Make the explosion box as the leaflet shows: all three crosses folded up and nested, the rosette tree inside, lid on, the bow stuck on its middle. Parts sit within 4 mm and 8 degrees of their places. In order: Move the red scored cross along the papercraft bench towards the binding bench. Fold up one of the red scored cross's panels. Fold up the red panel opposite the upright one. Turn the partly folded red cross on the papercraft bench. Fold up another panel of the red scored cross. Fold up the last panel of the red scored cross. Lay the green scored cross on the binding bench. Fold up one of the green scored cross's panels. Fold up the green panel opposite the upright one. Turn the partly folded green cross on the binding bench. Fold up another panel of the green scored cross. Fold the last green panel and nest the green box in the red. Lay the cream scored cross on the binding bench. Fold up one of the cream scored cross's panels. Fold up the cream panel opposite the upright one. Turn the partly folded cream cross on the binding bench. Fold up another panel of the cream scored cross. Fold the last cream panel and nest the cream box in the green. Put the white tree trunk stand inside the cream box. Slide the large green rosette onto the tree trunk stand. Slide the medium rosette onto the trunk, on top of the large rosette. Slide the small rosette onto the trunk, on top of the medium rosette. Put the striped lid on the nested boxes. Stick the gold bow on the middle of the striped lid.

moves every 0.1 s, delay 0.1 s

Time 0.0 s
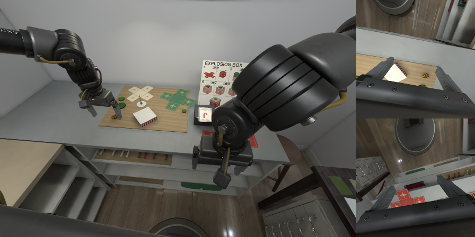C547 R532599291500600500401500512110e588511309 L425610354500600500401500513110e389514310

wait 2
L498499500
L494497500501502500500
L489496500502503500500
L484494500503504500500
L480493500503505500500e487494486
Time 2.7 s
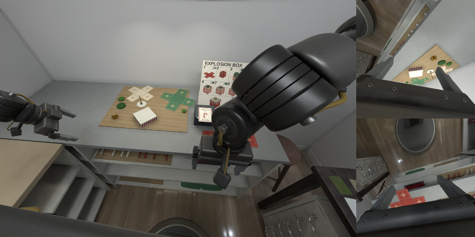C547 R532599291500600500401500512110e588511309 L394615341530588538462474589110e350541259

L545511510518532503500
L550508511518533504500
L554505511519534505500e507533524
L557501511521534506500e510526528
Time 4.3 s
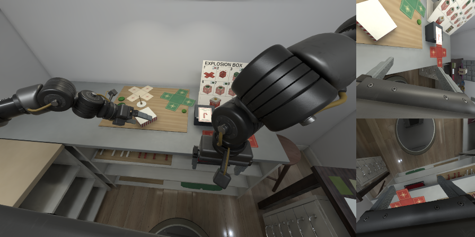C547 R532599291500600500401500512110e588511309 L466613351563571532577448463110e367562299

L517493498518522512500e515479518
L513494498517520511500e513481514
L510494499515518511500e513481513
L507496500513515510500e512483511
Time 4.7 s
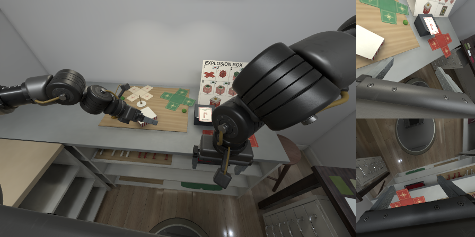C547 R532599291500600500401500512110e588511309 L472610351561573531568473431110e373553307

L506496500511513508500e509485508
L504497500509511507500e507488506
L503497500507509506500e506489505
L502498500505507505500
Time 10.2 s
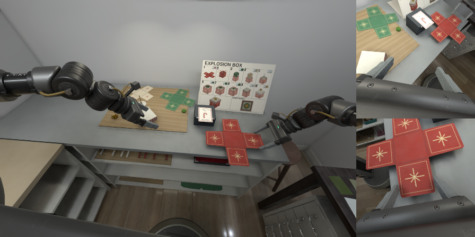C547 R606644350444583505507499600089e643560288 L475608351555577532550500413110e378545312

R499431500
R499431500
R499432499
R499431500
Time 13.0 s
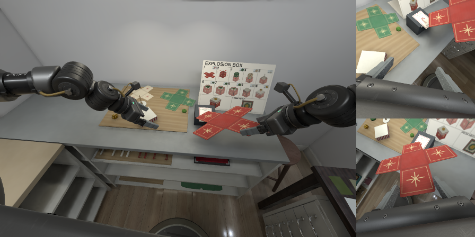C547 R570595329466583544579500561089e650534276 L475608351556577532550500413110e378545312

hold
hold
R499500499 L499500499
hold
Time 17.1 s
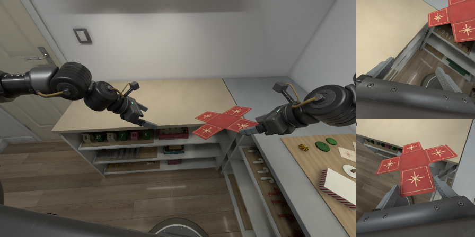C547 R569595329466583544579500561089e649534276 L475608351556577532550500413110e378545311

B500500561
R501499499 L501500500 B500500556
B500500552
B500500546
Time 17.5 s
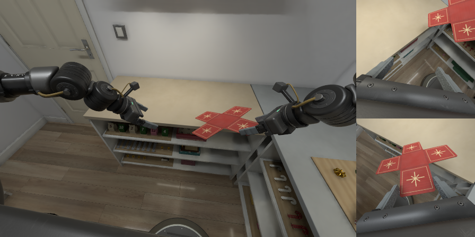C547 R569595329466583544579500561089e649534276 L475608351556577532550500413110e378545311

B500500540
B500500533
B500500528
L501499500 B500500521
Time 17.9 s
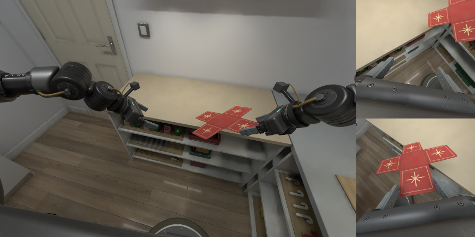C547 R569594329466583544579500561089e649534276 L475608351556577532550500413110e378545311

R501500499 B500500514
R502500499 L502500500 B500500508
hold
L501500500
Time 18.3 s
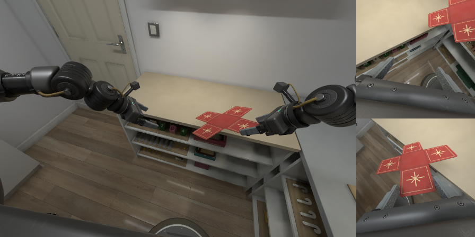C547 R569594329466583544579500561089e650534276 L475608351556577532550500413110e378545311

hold
hold
hold
B501500498
B505500491
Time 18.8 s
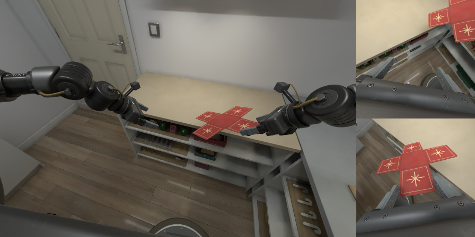C547 R569594329466583544579500561089e650534276 L475608351555577532550500413110e378545311

B512500481
B518500470
R502501502 B524499461
R502501501 L502501502 B530499451
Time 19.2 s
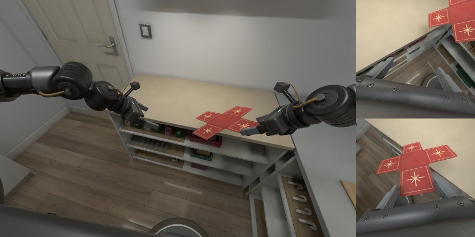C547 R570594329466583545579500561089e649534277 L475608351556577532550500413110e377545309

L502500500 B535498443
B539498436
R502501501 L502501501 B543497429
B548497424
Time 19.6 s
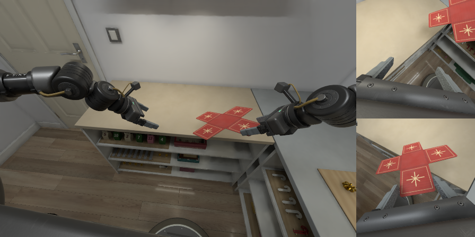C547 R570594329466583544579500561089e648534277 L476608351556577532550500413110e376545306

L502500501 B550496419
B551496417
R501500499 B552496415
B553496416
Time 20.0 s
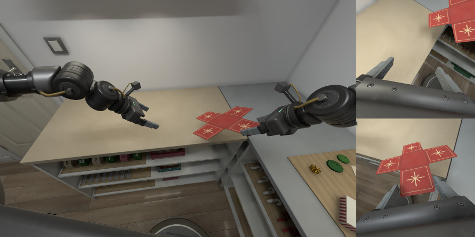C547 R570595329466583544579500561089e648534276 L476608351556577532550500413110e376545305

B553496414
B551496416
B549496421
B546496426
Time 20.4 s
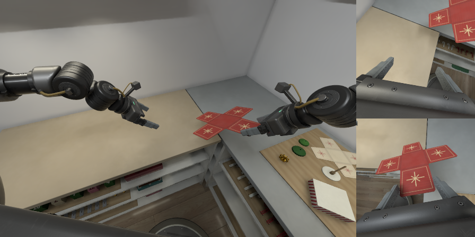C547 R570595329466583544579500561089e648534276 L476608351556577532550500413110e376545305

B543497431
B539497438
B534498447
R499499500 B529498455
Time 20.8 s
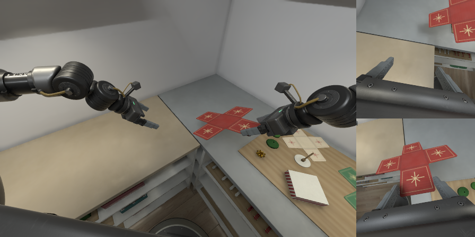C547 R570595329466583544579500561089e648534276 L476608351555577532550500413110e376545307

R499499499 L499499498 B523499465
L498499498 B516499473
B510499483
R498499499 L498499498 B504499490
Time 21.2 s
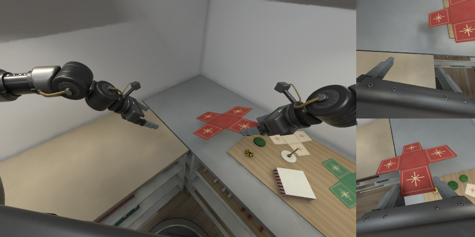C547 R570595329466583544579500561089e649534275 L475608351555577532550500413110e377545310

R498499499 B501499486
B499499473
R501499499 B499499463
L503500500 B500499468
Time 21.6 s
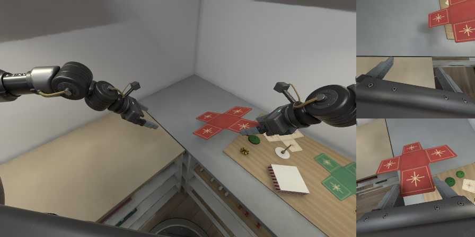C547 R570594329466583544579500561089e650534278 L476608351556577532550500413110e378545310

B500499483
L499500500
R496500501
hold
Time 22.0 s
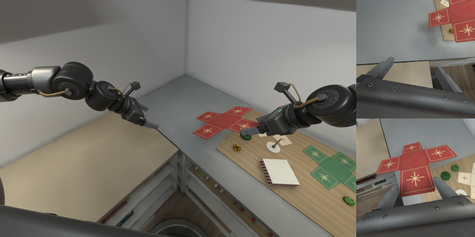C547 R569595329466583544579500561089e649534275 L475608351555577532550500413110e378545311

hold
hold
R495506510500494500500 B500500500
R486511521500487500500
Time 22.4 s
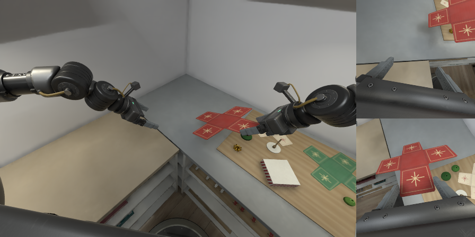C547 R569595329466583544579500561089e649534276 L475608351555577532550500413110e378545311

R478518533500479500500
R475522541500475500500
R473525544500472501500
R473525544501472501500
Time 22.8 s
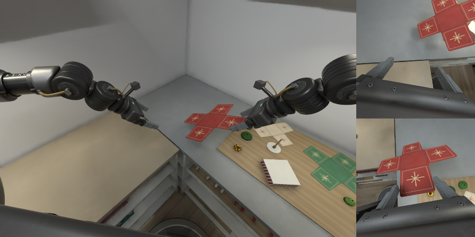C547 R561602342455583532559500581089e645540284 L475608351555577532550500413110e378545311

R473524544501472501500
R472524544501473500500e455505542 L501501500
R472525544501473500500 L508508504500504500500
R475527541501474500500 L518517509500507499500
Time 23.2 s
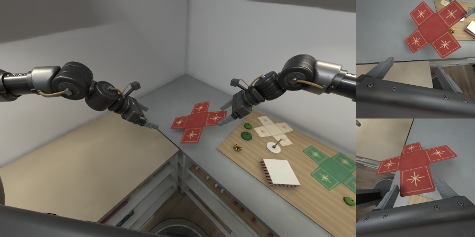C547 R550612359446583513525501597089e631545300 L476608351555577532550500413110e378545312

R484535532501480500500 L530528514500511499500
R496544521501488500500 L537534517500514499500
R510551509501494500500 L542537518501516499500
R520553502 L543536518501516499500
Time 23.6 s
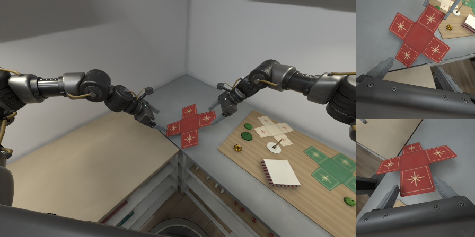C547 R545626369444583501501500600089e612549312 L487619356560576523535500407110e387551318

R522555499 L542536518501515499500
R518555499 L541536519500515499500
R511547499 L541537519500516499500
R507536500500501499500 L539536519501515499500e553518517
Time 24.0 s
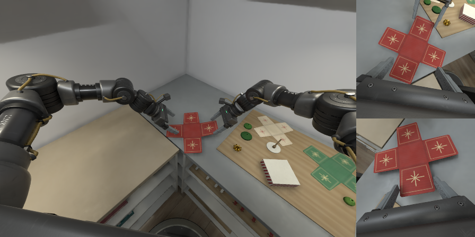C547 R552646370443582500499500600089e609561312 L503633364565576510515500401110e402561328

R504522500 L533530515501512499500
R502513499 L524521511501509499500
L513511506
hold
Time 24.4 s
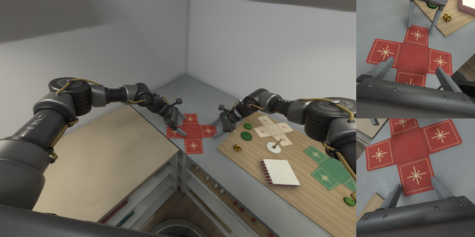C547 R553654370444583501500499600078e607568313 L514644370566575500500500400110e420567334

hold
L500500500500500500500
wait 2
R500500500500500500500
hold
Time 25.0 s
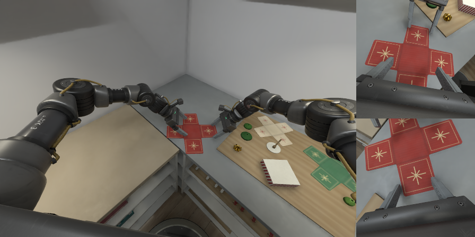C547 R554655370444583501500499600078e608568312 L515644370566575500499500400110e423568334

hold
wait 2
R499502499499500500500 L499500500
R498503499498500500500 L498501500
R497503499
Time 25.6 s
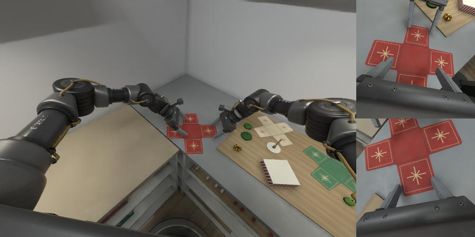C547 R554654370444583501500498600078e608568312 L515644370566575500499500400110e423568334

hold
hold
L500500501
hold
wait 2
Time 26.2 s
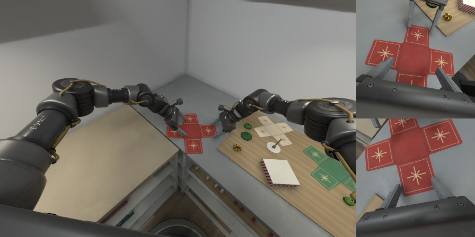C547 R553655370444583501501499600078e607568313 L514644370566575500499500400110e422568334

L500501502
hold
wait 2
R498503499498499500530
hold
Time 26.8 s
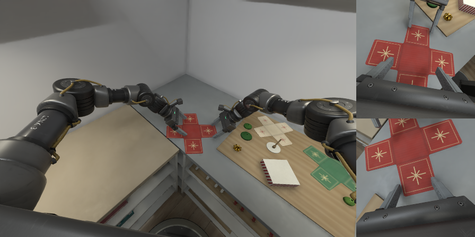C547 R553655370444583501501499600078e607568313 L514645371566575500499500400110e423568334

hold
R500504499
hold
hold
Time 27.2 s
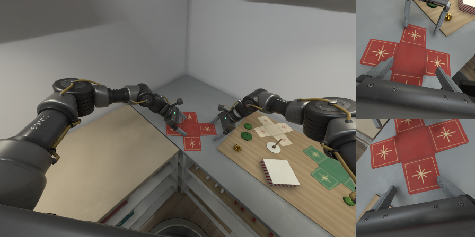C547 R553654370444583500500500600107e607568313 L515645371567575500499500400110e423568334

R501503500
R500501502499499503500
R500498504499498507500
R499495505499497510500
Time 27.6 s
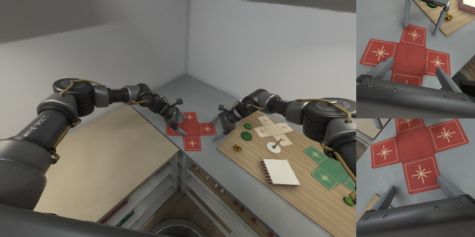C547 R553654370442581500499500600108e607568313 L515645371567575500499500400110e423568334

R498493505499496510500
R498494503
hold
R500499499500500501500
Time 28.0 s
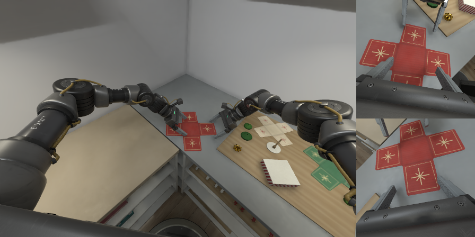C547 R552652372434575496495500600108e604570313 L514645371566575500499500400110e423568334

hold
hold
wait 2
L500500499
hold
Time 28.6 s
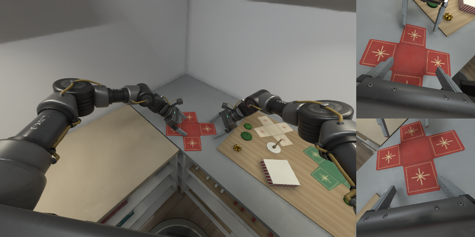C547 R552652372433574496495500600108e605571313 L515645371566575500499500400110e423568334

R500500500
hold
hold
L498507506500498499500
R499500501 L498514511500496499500
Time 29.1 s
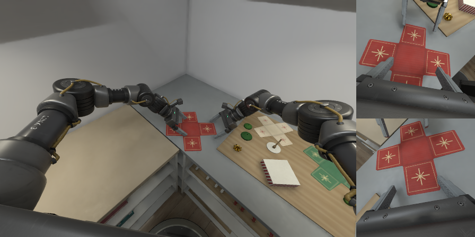C547 R552652372433574496495500600108e604571313 L515645370567575500499500400110e423568334

R498503507 L502521511500496500500
R496506513500501500500 L507521507500497500500
R497508512 L507518504
R499507506 L503514501500499500500
